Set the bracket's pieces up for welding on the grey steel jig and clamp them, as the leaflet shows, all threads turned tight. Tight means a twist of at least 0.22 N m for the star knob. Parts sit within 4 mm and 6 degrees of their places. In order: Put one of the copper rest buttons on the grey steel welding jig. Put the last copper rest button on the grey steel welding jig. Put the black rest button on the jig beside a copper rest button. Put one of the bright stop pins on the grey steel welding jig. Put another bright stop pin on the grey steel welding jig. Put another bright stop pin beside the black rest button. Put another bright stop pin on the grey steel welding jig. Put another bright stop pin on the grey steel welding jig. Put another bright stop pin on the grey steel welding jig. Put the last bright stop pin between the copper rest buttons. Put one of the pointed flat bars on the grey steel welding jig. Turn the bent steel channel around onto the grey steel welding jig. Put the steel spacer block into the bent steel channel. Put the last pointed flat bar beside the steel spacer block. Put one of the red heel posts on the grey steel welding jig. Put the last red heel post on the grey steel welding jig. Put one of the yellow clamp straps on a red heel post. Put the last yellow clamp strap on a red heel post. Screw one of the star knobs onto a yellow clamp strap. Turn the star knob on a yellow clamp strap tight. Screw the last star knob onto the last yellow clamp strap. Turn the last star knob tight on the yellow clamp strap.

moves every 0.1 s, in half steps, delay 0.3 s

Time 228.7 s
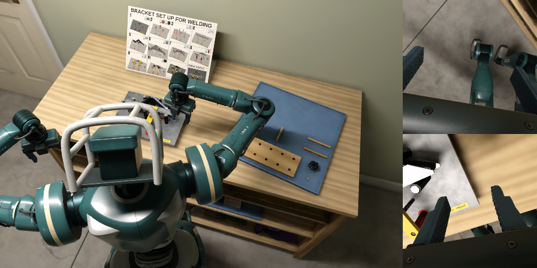C557 R487770441499600501591501459053e555729424 L368764395500600499595500530110e323718336

R627506466500468500500
R627506466499466498500
R627504466499466498500
R626504466499466498500e525472364
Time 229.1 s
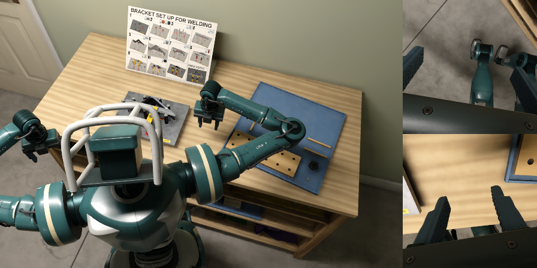C557 R515771433499600500599501483053e577726399 L368764395500600499595500530110e323718336

R626506466499466498500e510482376
R627506466499466498500
R627504466500466500500
R626504466500466500500
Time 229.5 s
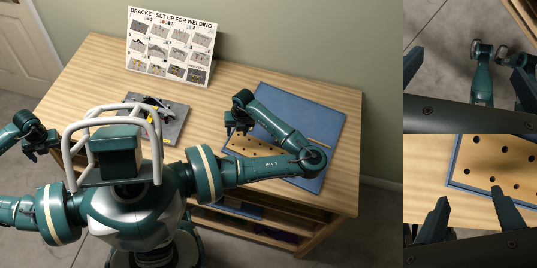C557 R542772425500600500600501508053e587719368 L368764395500600499595500530110e323718336

R626506466499466498500e487498433
R626506466499466498500e488504451
R626504466499466498500e490500463
R626504466499466498500e493502475
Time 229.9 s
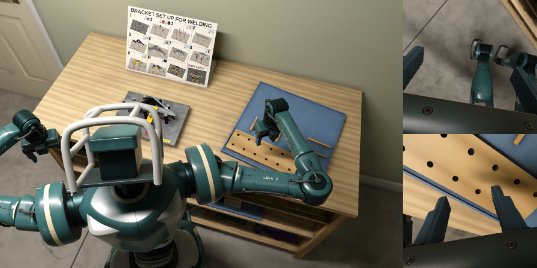C557 R570773418499600499594501533053e585716346 L368764395500600499595501530110e323718336

R624506467499466498500e496504487
R618510468500468500500e499504496
R599522474499474498500e504512507
R574536481499480498500
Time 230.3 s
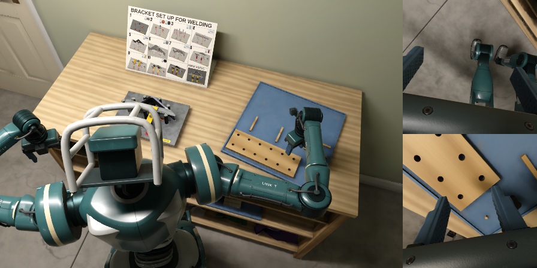C557 R597774410499600499583501556053e583717337 L368764395500600499595501530110e323718336

R541542492499488498500
R516536499499494498500
R502520501
hold
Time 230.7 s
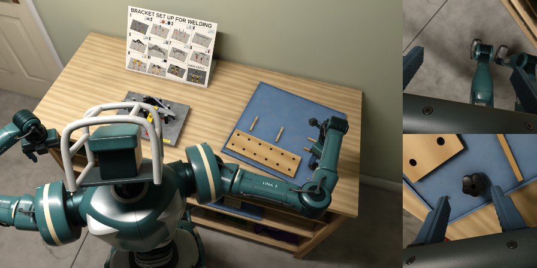C557 R617780404499600499572501569053e583719338 L368764395500600499595501530110e323717336

hold
hold
R500514500502500499500
R499528498
R499532498
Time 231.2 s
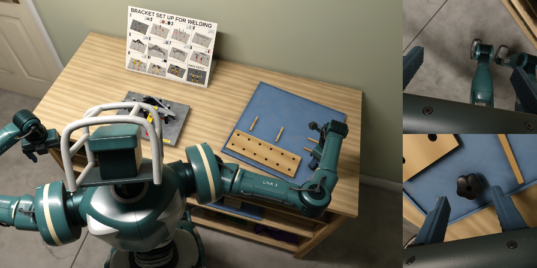C557 R618784404500600499571501570053e584720339 L368764395500600499595501530110e323717336

R500530500
R500528500
R500524500
R500514500
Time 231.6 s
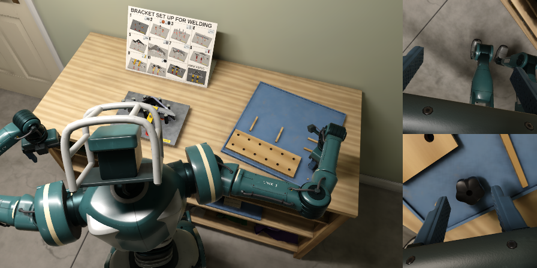C557 R618789404500600500571500570053e584720338 L368764395500600499595501530110e323717336

hold
hold
hold
R500500500500500500460
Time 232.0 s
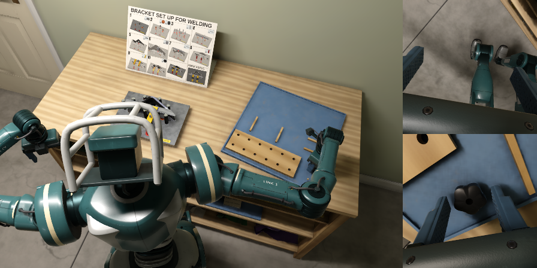C557 R618794404500600500571500570053e584721339 L368764395500600499595501530110e323717336

R500500500500500500460
R500500500500500500460
R500500500500500500460
hold
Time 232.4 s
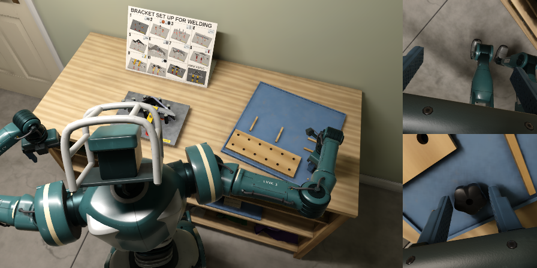C557 R618794404500600500571500570042e584721339 L368764395500600499595501530110e323717336

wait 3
R500480500e499504496
R500458500
R498436501
R490422503500496500500
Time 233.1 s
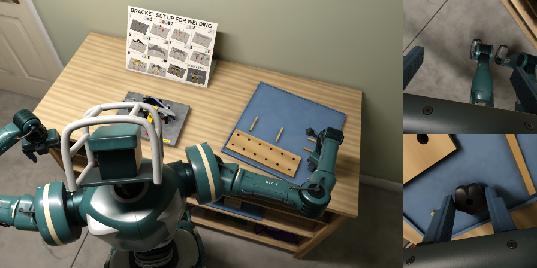C557 R618793404500600500571500570039e584721339 L368764395500600499595501530110e323717336

R465422510500480500500
R437432518500462500500e495486489
R413456525500450500500e498500492
R401482526500442500500
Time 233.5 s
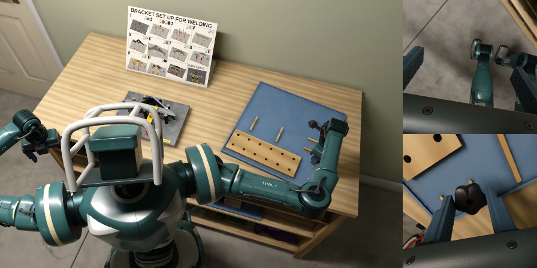C557 R616779404500600500569500572039e583719337 L368764395500600499595501530110e323718336

R396496530499440502500
R394498530499440502500
R394496528501438502500e507508525
R394496528501438502500e509510533
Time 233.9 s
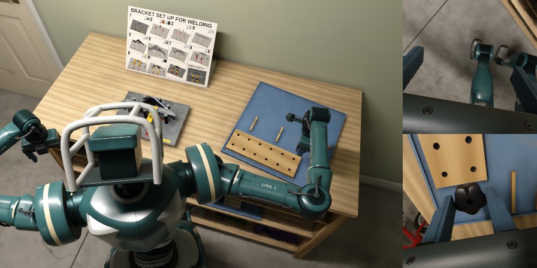C557 R597771410501600500536499593039e582717336 L368764395500600499595501530110e323717336

R394496528500438500500e512510542
R396496530500440500500
R396494530501440502500
R394496528501440502500
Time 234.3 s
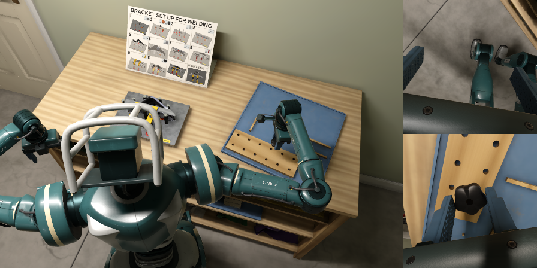C557 R573770416500600500489500599039e584718341 L368764395500600499595501530110e323718336

R394496528500440500500
R396496528500438500500
R396496530499440502500
R394494530499440502500
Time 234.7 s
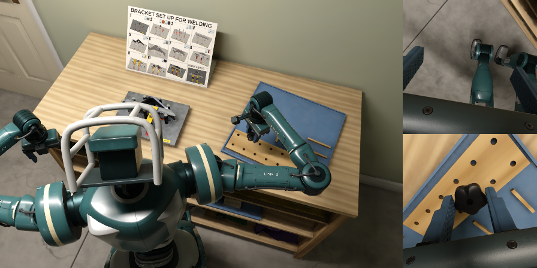C557 R550769423500600500446500584039e587719354 L368764395500600499595501530110e323718336

R394494528500438500500
R396496528500440500500
R396496528501440502500
R394494528501440502500e441514613
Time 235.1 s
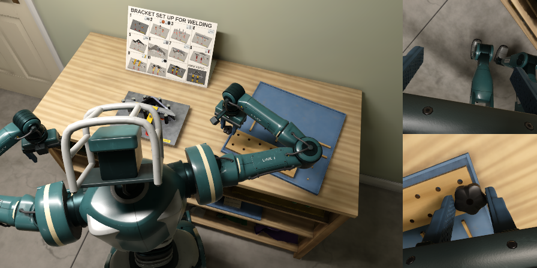C557 R528767429500600499414500551039e585722378 L368764395500600499595501530110e323718336

R394494528500440500500
R396494528500440500500
R396496528501438502500
R396496528501438502500
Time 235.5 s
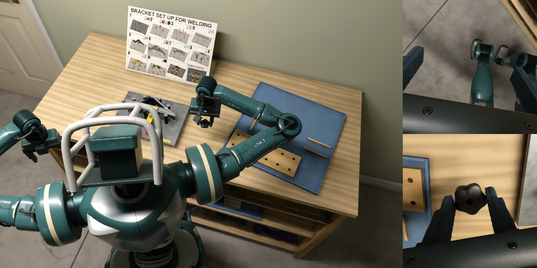C557 R505766435500600499400500507039e575726404 L368764395499600499595501530110e323718336

R396496528500440500500
R396496528502440499500e404490559
R396494528502440501500e407474545
R401494526501444502500e411478538
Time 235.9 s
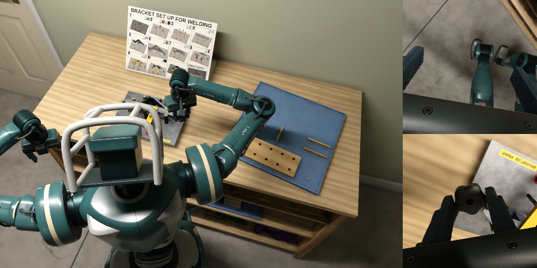C557 R482766442500600498408499461039e555728424 L368764395499600499595501530110e323718336

R415502524501450502500e420490527
R431512520501460502500e435502519
R456520513501474502500
R477524507500486500500
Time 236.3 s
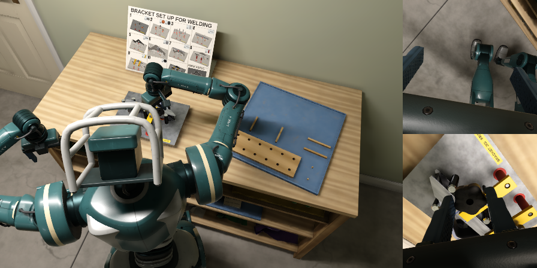C557 R460765448501600498433499425039e534725435 L368764395500600499595501530110e323718336

R493516504
R499506502
hold
hold
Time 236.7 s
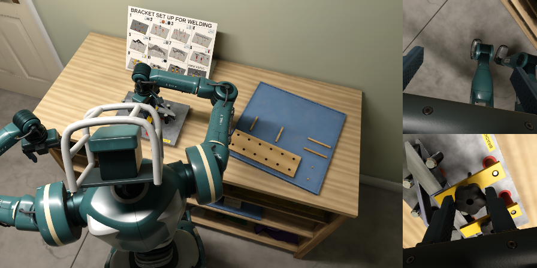C557 R451769450501600498448499415039e524726438 L368764395500600499595501530110e323718336

R501502498501494502500
R499502498502488501500
R500502500502484499500
R500504500500482500500
R500504500500482500500
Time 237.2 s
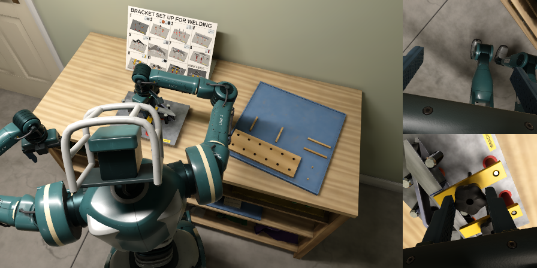C557 R451769450500600499449499414039e524726438 L368764395500600499595501530110e323718336

R500504500500484500500
R500506500500490500500
R500508500
R500510500500498500500
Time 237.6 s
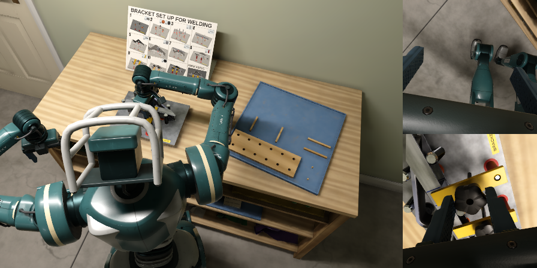C557 R451770450500600499461500408039e524727438 L368764395500600499595501530110e323718336

R500512500
hold
hold
hold
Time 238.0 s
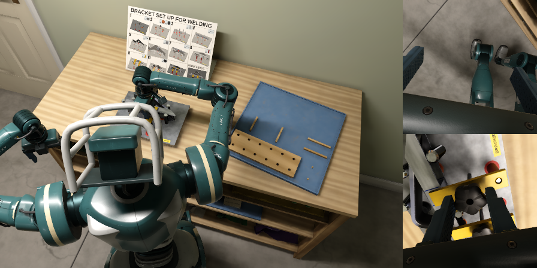C557 R451772450500600499465499406039e524727438 L368764395500600499595501530110e323718336

R500500500500546500500
R500500500500592500500
R500502500500608500500
R502502499500610500500
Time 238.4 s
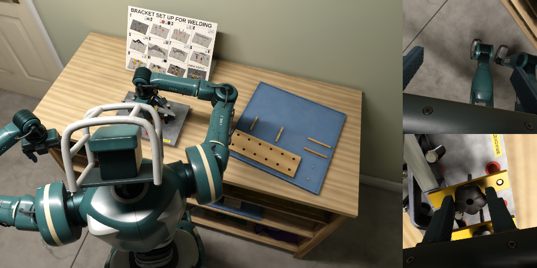C557 R451773450500600500466500406039e524728438 L368764395500600499595501530110e323718336

R502502499500610500500
R502502499500610500500
R502502499500608500500
R502502499500608500500
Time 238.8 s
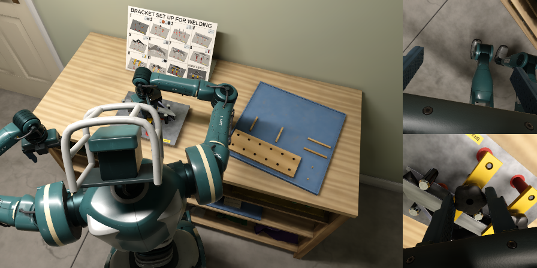C557 R451773450500600500411500455039e524728438 L368764395500600499595501530110e323718336

R502502499500610500500
R501502498500610500500
R501502498499610498500e498496501
R501502498499608498500
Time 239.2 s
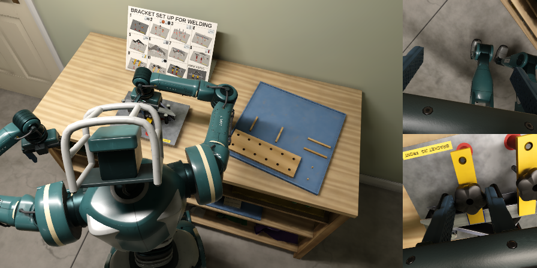C557 R451773450500600500406500535039e524729438 L368764395500600499595501530110e323718336

R501502498500610500500
R501502498500610500500
R501502498500610500500
R501502498498610501500
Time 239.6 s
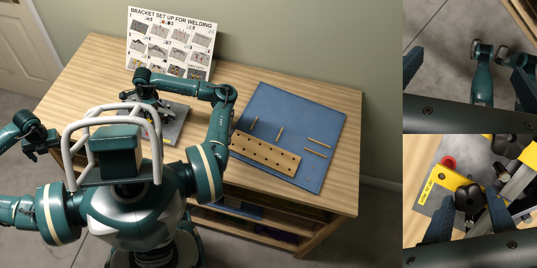C557 R451773450501600500462500593039e524729438 L368764395500600499595501530110e323718336

R501502498498608501500
R499502498500608500500
R499502498498608501500
R499502498498610501500
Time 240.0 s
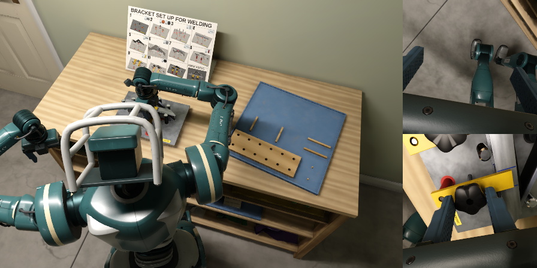C557 R451773450500600499543500590039e524730438 L368764395500600499595501530110e323718336

R499502498498610501500
R499502498498610501500
R499502498498610501500e500500500
R499502498498610501500
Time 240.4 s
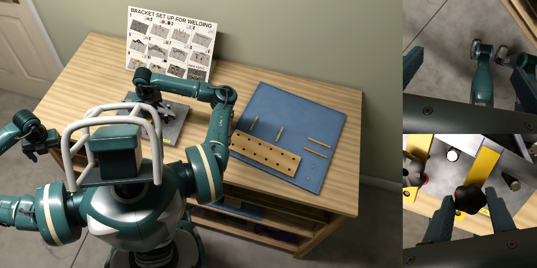C557 R451773450500600499596500530039e524731438 L368764395500600499595501530110e323718336

R499502498500610500500
R499502498500608500500
R499502498498608501500
R500502500500602500500
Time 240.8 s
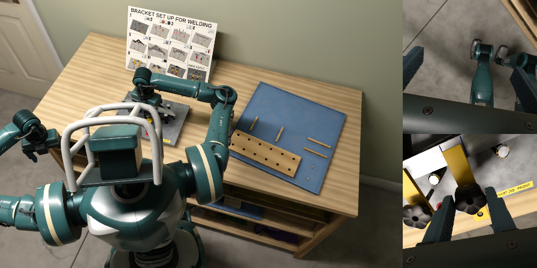C557 R451773450500600499586500449039e524731438 L368764395500600499595501530110e323718336

R499502498500564500500
hold
hold
hold
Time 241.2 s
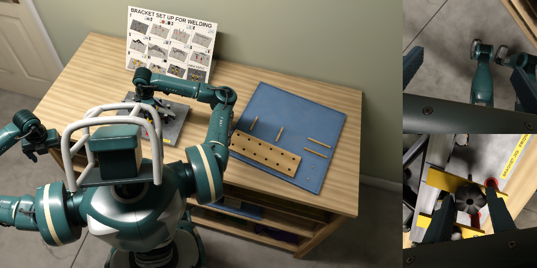C557 R451773450500600500524500403039e523732438 L368764395500600499595501530110e323718336

R499502498500500500510
R499502498500500500508
R500502500
hold
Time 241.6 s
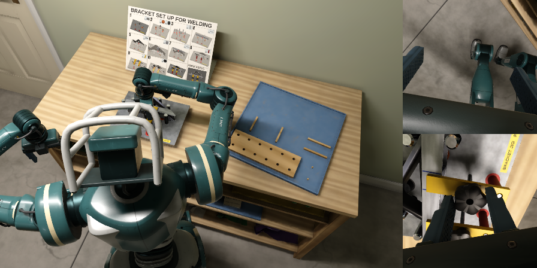C557 R451773450500600500514500401039e523732438 L368764395500600499595501530110e323718336

R501500502500476500500
R500498500500432500500
R500498500500404500500
R500500500500396500500
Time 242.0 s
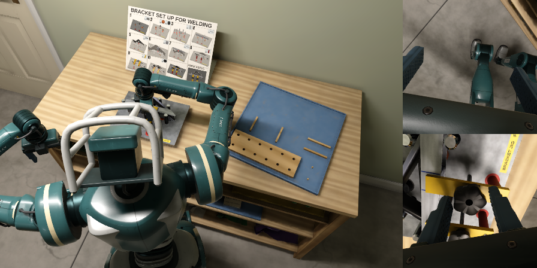C557 R451773450500600500516500401047e523732438 L368764395500600499595501530110e323718336

R500500500500394500500
R500500500500392500500
R500498500500392500500
R502498499500394500500
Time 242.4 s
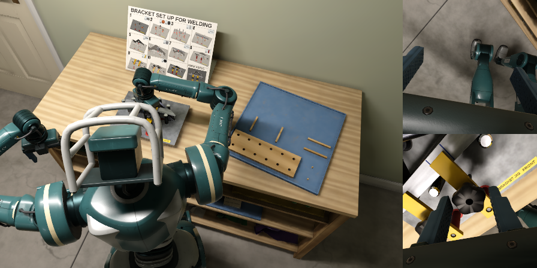C557 R451773450500600499576499435047e524732438 L368764395500600499595501530110e323718336

R502500499500394500500
R500500500498394501500
R500498500498394501500
R500498500500392500500
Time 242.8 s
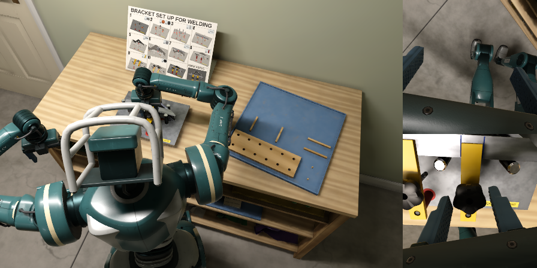C557 R451773450501600499599499511047e524731438 L368764395500600499595501530110e323718336

R500500500501392502500
R500500500501394502500
R501500502500394500500
R501500502500394500500
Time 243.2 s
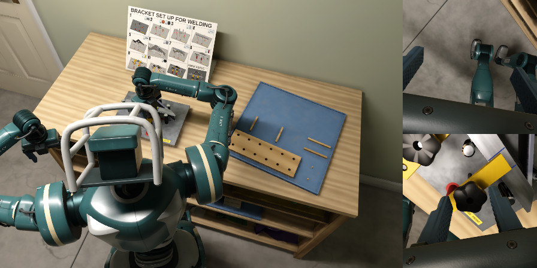C557 R451773450501600499561500580047e524730438 L368764395500600499595501530110e323718336

R500500500500394500500
R500500500500394500500
R500500500500394500500
R500500500500394500500
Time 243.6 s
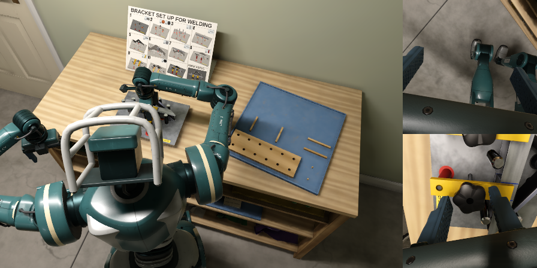C557 R451773450501600499485501599047e524730438 L368764395500600499595501530110e323718336

R500500500500394500500
R500500500500394500500
R500500500500392500500
R500500500500392500500
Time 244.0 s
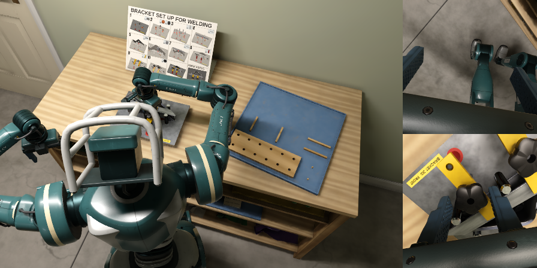C557 R451773450501600500418501558047e524729438 L368764395500600499595501530110e323718336

R500500500500394500500
R500500500500394500500
R500500500500394500500
R500500500500394500500
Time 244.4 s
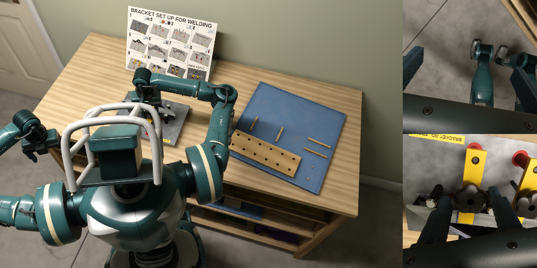C557 R451773450501600500402501480047e524729438 L368764395500600499595501530110e323718336

R500500500500418500500
R500500500500460500500
hold
hold
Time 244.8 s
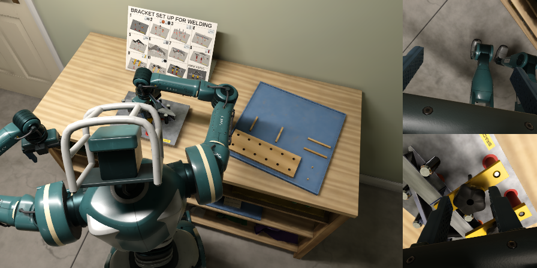C557 R451773450500600500444500417047e524729438 L368764395500600499595501530110e323718336

R500500500500500500460
R500500500500500500460
R500500500500500500460
R500500500500500500490
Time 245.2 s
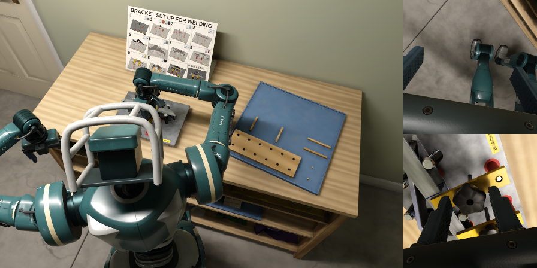C557 R451773450500600500453500412047e524729438 L368764395500600499595501530110e323718336

R500500500500508500490
R500500500500546500490
R500500500500584500500e498496501
R500500500500602500500
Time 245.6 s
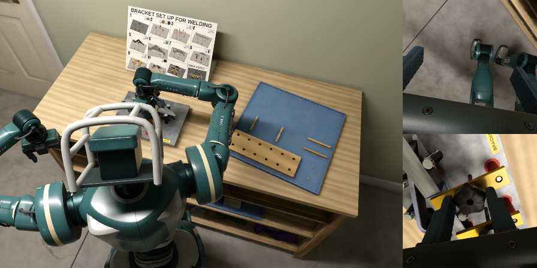C557 R451773450500600500452500412039e524729438 L368764395500600499595501530110e323718336

R500500500500606500500
R500500500500606500500
R500500500500606500500
R502500499500608500500
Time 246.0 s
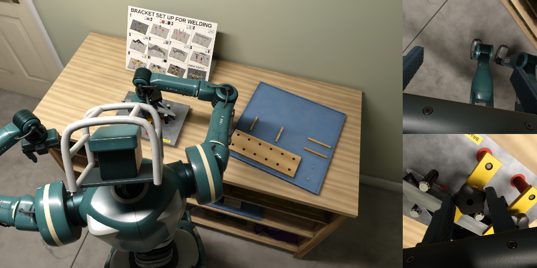C557 R451773450500600500410500457039e524728438 L368764395500600499595501530110e323718336

R502500499500608500500
R502500501500608500500
R502500499500606500500
R502500499500606500500e500498500
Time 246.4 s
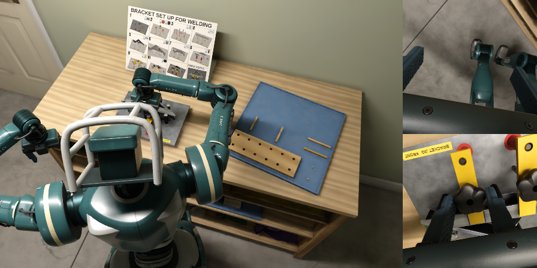C557 R451773450501600500406501535039e524729438 L368764395500600499595501530110e323718336

R502500499500606500500
R504500499500608500500
R504500499500608500500
R504500499500606500500
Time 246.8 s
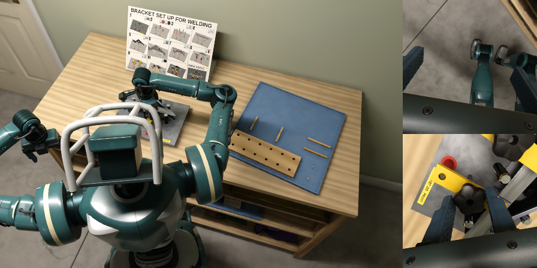C557 R451773450501600500460501592039e524729438 L368764395500600499595501530110e323718336

R504500499500606500500
R503500497500608500500
R503500497500606500500e500498500
R503500497498606501500
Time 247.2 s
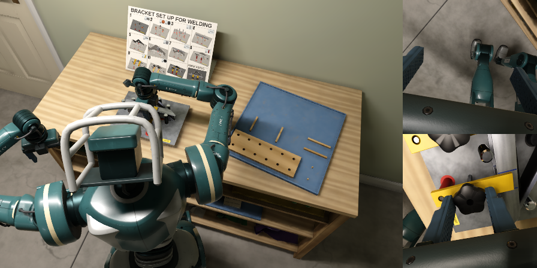C557 R451773450501600499539500592039e524730438 L368764395500600499595501530110e323718336

R503500497498608501500
R503500497498606501500
R501500498498606501500
R501500498498606501500
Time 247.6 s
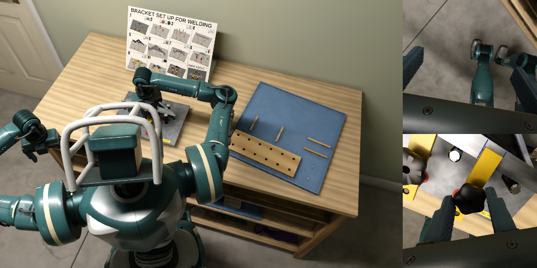C557 R451773450500600500594500535039e524730438 L368764395500600499595501530110e323718336

R501500498498606501500
R501500498498606501500
R501500498500608500500e500500500
R501500498500608500500
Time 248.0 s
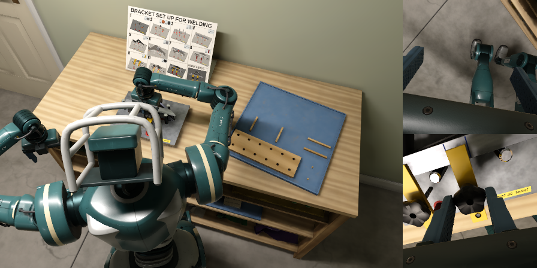C557 R451773450500600500590500457039e524731438 L368764395500600499595501530110e323718336

R499500498500598500500
R499500498500562500500
hold
hold
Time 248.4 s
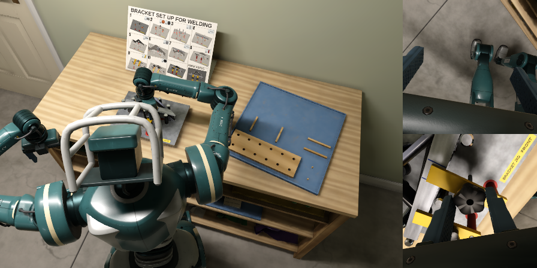C557 R451773450500600500532500405039e524732437 L368764395500600499595501530110e323718336

hold
R499500498500500500510
R499500498500500500508
hold
hold
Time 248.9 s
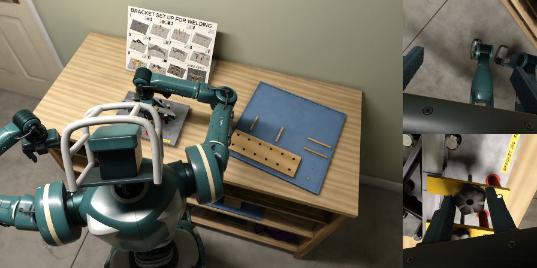C557 R451773450500600500514500401039e524732437 L368764395500600499595501530110e323718336

R501500502500476500500
R500500500500434500500
R500500500500404500500
R500500500500394500500
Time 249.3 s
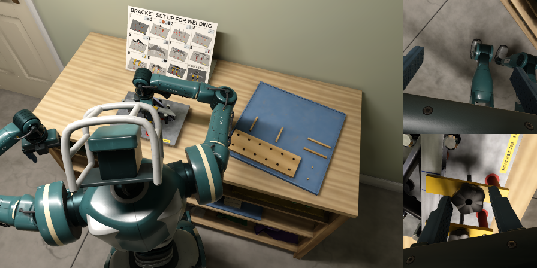C557 R451773450500600500514500401047e524732437 L368764395500600499595501530110e323718336

R500500500500394500500
R500500500500394500500
R500500500500392500500
R500500500500394500500
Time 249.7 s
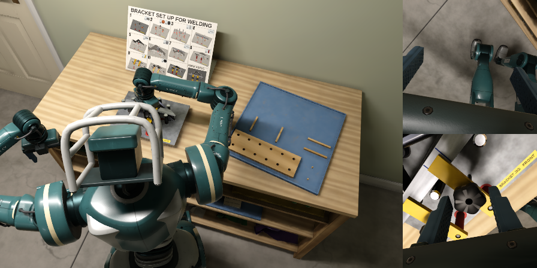C557 R451773450500600500570500428047e524731437 L368764395500600499595501530110e323718336

R500500500500394500500
R500498500500394500500
R500498500500394500500
R500500500500392500500
